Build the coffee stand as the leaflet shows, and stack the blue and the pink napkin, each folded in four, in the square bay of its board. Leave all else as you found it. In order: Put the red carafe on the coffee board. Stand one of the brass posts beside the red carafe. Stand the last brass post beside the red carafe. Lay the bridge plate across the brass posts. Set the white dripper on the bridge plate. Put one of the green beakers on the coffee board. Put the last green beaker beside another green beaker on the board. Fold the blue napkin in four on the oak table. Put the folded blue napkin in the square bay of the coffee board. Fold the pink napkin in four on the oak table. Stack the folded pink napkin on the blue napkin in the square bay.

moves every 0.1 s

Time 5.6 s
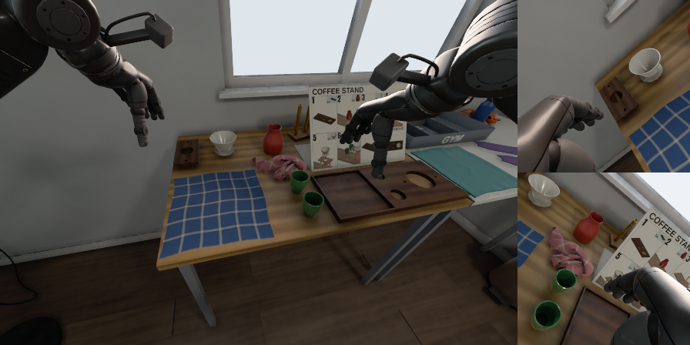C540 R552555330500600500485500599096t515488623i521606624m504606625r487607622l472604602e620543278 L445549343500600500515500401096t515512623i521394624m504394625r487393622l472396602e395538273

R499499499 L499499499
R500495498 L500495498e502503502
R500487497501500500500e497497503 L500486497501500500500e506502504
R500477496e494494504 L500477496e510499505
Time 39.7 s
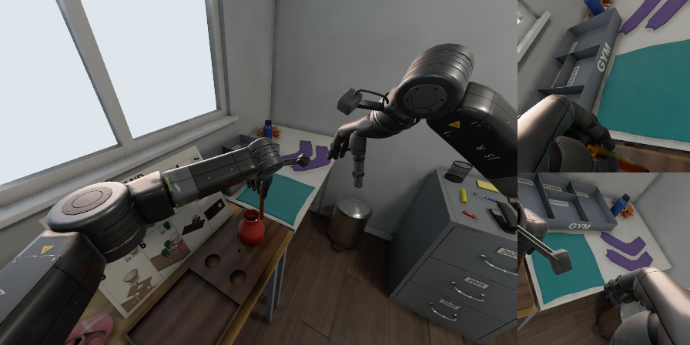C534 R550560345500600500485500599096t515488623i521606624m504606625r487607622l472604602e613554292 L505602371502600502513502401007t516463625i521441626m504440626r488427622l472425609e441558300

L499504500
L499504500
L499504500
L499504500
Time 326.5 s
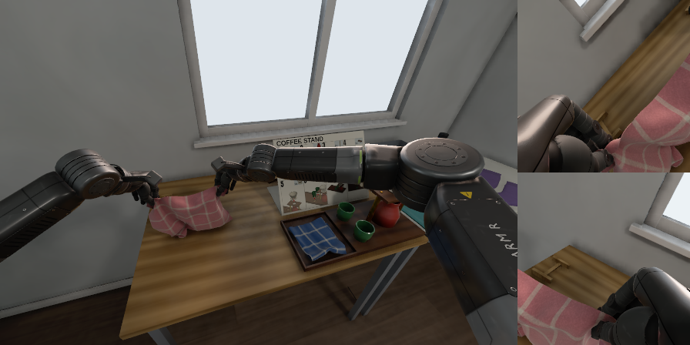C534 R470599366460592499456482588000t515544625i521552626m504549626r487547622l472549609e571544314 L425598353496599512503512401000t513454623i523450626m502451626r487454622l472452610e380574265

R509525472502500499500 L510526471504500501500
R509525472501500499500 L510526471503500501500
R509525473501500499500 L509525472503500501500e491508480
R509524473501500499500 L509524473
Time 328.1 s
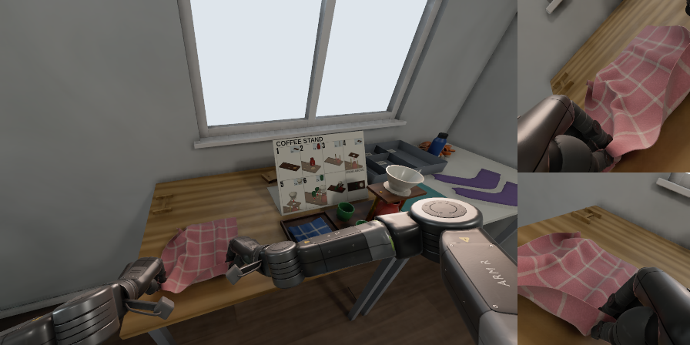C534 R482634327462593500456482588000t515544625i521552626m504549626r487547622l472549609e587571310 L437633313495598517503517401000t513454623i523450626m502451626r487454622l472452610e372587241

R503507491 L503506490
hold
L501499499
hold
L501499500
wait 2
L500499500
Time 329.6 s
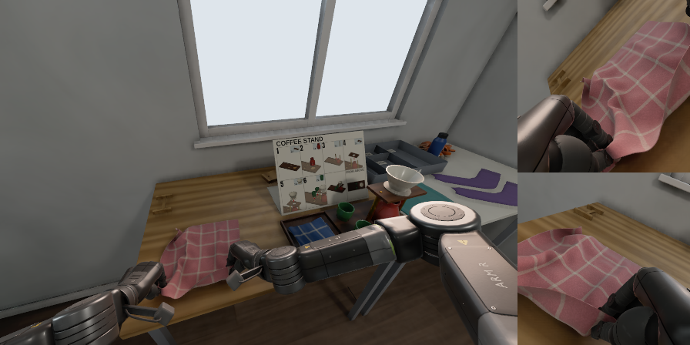C534 R482635326462593499456483588000t515544625i521552626m504549626r487547622l472549609e587573310 L437635312495599516503516401000t513454623i523450626m502451626r487454622l472452610e372588240

R501498499t501506497i500499499m499508500r500510501l498512502 Lt503499497i499496500m501494499r499487501l497487501
Rt500482500i499515501m500520500r499521501l499523501 Lt502520501i498481500m500480500r499477502l499475501
Rt500476500i499521500m501522500r500522500l500525499 Lt501525502i497476500m500478500r499472501l501475500
Rt501475499i498520499m501515499r501515499l501514499 Lt501530502i498482499m501483499r501483499
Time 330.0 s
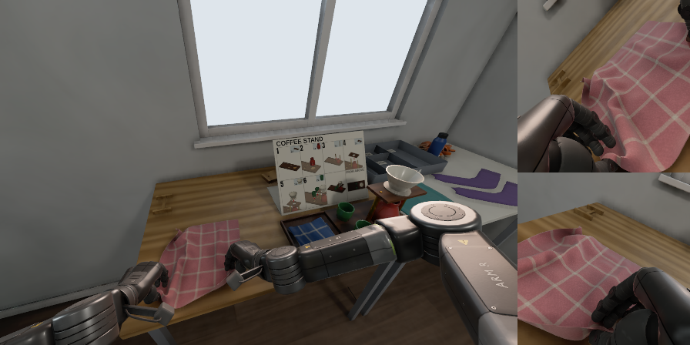C534 R482635326462593499456483588009t515537625i522559627m504562626r487562623l470566611e587573310 L437635312495599516503516401008t515462623i523439626m503439626r486436624l470433611e372588240

Rt500485499i499513498m500511499r501508499l502508499 Lt500516500i499489499m501489499r501492498
Rt500494499r500506499l501504499 Lt500507500l501497499
Ri500502500 Lt500501500
Rm500501500r500503500
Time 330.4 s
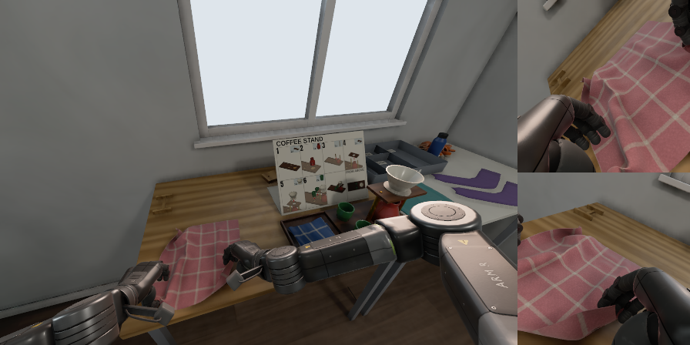C534 R482635326462593499456483588044t515517624i521577625m504576625r487576621l472578609e588573310 L437635312495599516503516401045t515484624i521424625m504424625r487423622l473422609e372588240

hold
hold
L501498499
R501499497 L501498497
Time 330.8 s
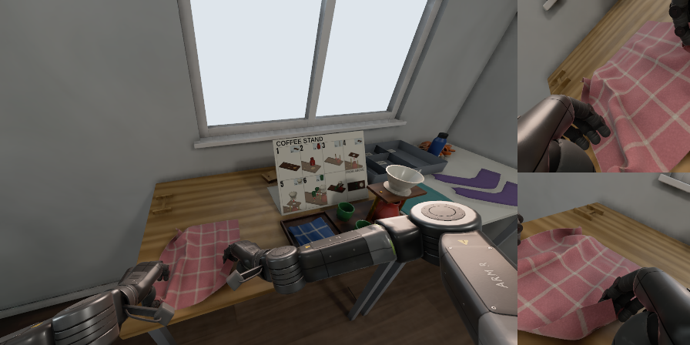C534 R482635326462593499456483588044t515517624i521576626m504576625r488577622l472579609e587573310 L437635312495599516503516401045t515483624i521423625m504424625r487423622l473421609e372588240

R503500493 L501499493499499500500
R506500488 L502501487498497499500
R509500484 L503501482497496499500
R509496484 L502495482496496499500
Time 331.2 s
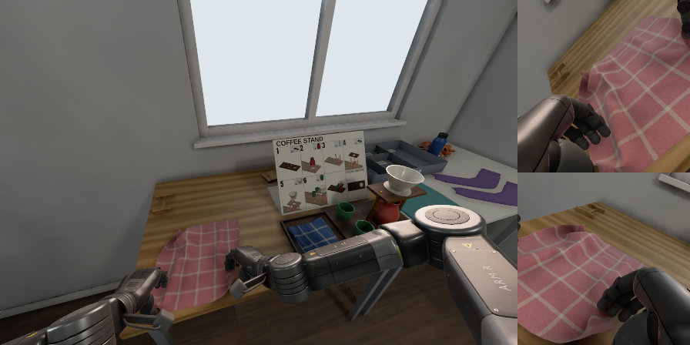C534 R484635322462593499456483588044t515517624i521576626m504576625r488577622l472579609e590574309 L438635308496599513506514401045t515483624i521423625m504424625r487423622l473421609e372588239

R508488487e508493498 L501487485496496499500
R506478493e504482501 L499477492497496499500
R504471500500502498500e500476504 L498471499498498499500
R499471511499504495500 L495470512498499499500
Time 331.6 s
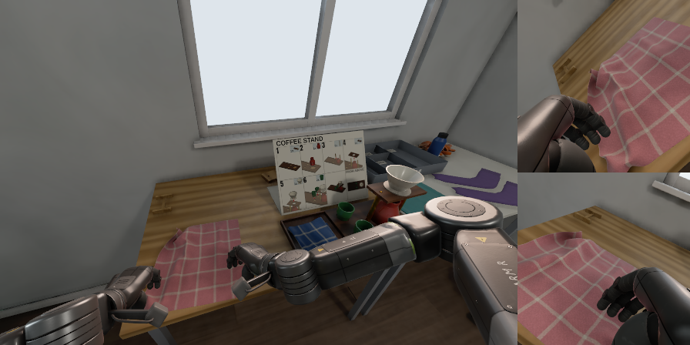C534 R487626319464593500457483589044t515517624i521576626m504576625r488577622l472579609e591569309 L437626304497600509511509401045t515483624i521423625m504424625r487423622l473421609e371585239

R493475522499506491500 L492476526498498499500
R490482532499509487500 L490484537498498499500
R489489534498511485500 L488491542497497499500
R490497534498511485500e459478512 L487497542497497499500e507498520
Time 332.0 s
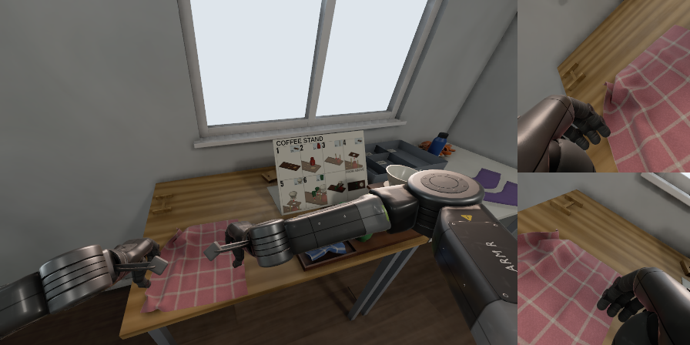C534 R483621331481598501467493594044t515517624i521576626m504576625r488577622l472579609e580558314 L433621319498600504515505401045t515483624i521423625m504424625r487423622l473421609e372583246

R492504533498511485500 L485504540497496499500
R495509531499510486500 L486508535497496499500
R498512524499508489500 L488510526497496499500
R500510516500506493500 L492506517
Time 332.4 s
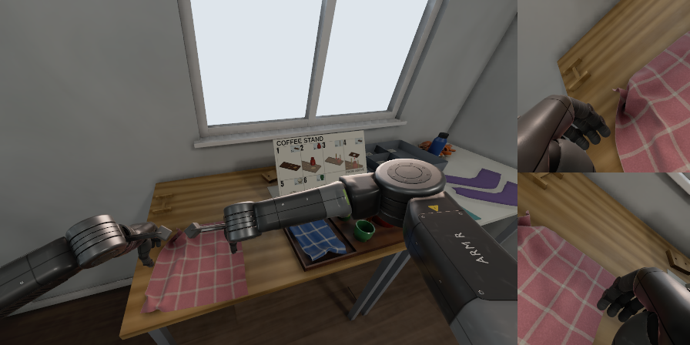C534 R482625343499600500478500598044t515517624i521576626m504576625r488577622l472579609e566555316 L427624332500600500520500402045t515483624i521423625m504423625r487423622l473421609e375584252

R501504507500503497500 L497502507500499500500
R501499501
hold
hold
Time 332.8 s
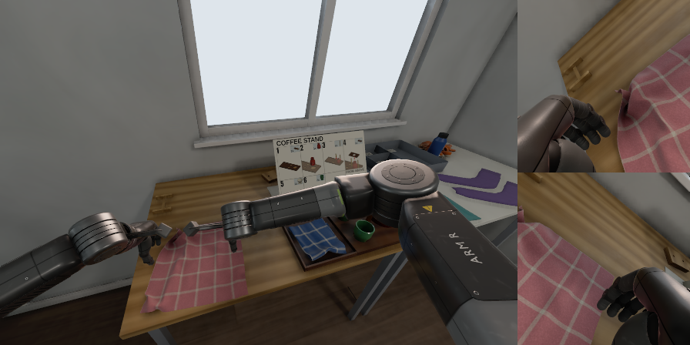C534 R482626344500600500480500598044t515517624i521576626m504576625r488577622l472579609e564555317 L427624333500600500520500402045t515483624i521423625m504423625r487423622l473421609e376584253

hold
hold
Re501505500 L501499499
R501499499e504518500
Re506530499
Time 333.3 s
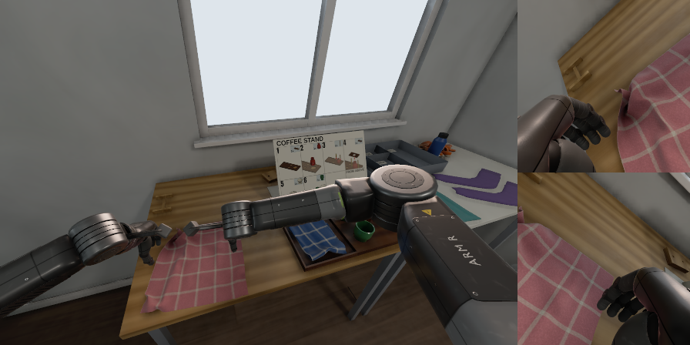C534 R482625344500600500480500598044t515517624i521576626m504576625r488577622l472579609e565558317 L427624333500600500520500402045t515483624i521423625m504423625r487423622l473421609e376584253

Re506534498
Re504535496
Re503535495
Re501525496
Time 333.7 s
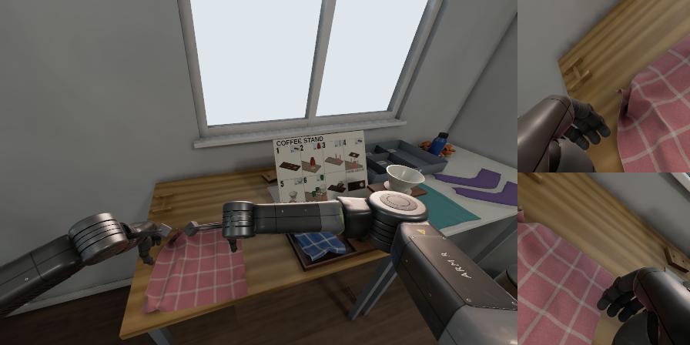C534 R482626344500600500480500598044t515517624i521576626m504576625r488577622l472579609e567572315 L427624333500600500520500402045t515483624i521423625m504423625r487423622l473421609e376584253

hold
hold
hold
R501502500t500501500i500499500m500499500r500499500l500499500 L502502500t500498500r500501500l500501500
R501510502 L503510502t500494499i500502500m500501500
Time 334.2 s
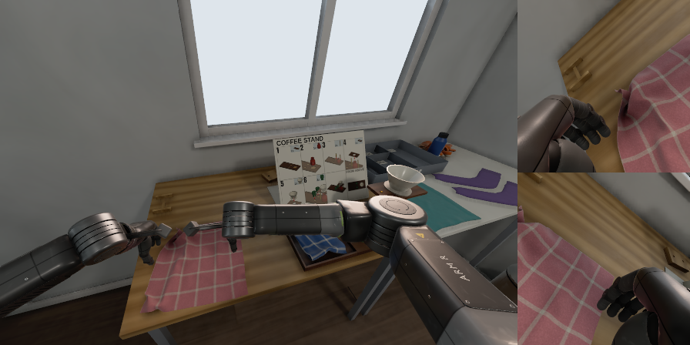C534 R482626344500600500480500598044t515517624i521576626m504576625r488577622l472579609e567575315 L427624333500600500520500402045t515483624i521423625m504423625r487423622l473421609e376584253

R502520505 L504521505t500499500i500499500m500500501
R501527507 L505530507t500496500i500502500m500501500
R501529507 L506532506t499502501i500501501
R501525503 L504526503
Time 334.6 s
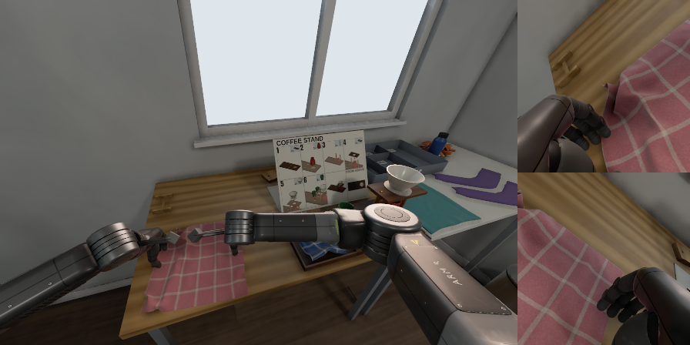C534 R482634346500600500480500598043t515518624i521576626m504576625r488576622l472578609e566580314 L428634335500600500520500402040t516479624i521424625m504424625r487424622l473422609e378590254

R502516500 L502516501
R501508499 L501509499t500501500
R501504499 L501504499
hold
